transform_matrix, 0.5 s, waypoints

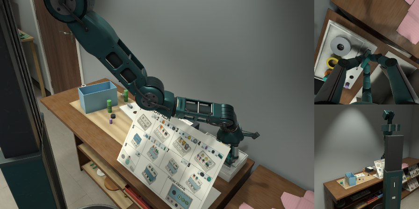R 591 -173 103, 6 -10 -99, -91 -41 -2, 15, tips 0 -13 154, 15 9 154, -15 8 153. Base. Camera 45 -673 752, 34 78 -52, 93 -37 5
matrix: 0.403 -0.913 0.060 0.591 -0.908 -0.407 -0.096 -0.173 0.112 -0.016 -0.994 0.103; gripper: 0.015; thumb: 0.000 -0.013 0.154; index: 0.015 0.009 0.154; middle: -0.015 0.008 0.153
base: 0.000 0.000 0.000

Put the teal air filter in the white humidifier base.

matrix: 0.396 -0.913 0.098 0.590 -0.895 -0.408 -0.180 -0.172 0.204 -0.017 -0.979 0.099; gripper: 0.000; thumb: 0.000 0.002 0.148; index: 0.010 0.006 0.152; middle: -0.008 0.005 0.150
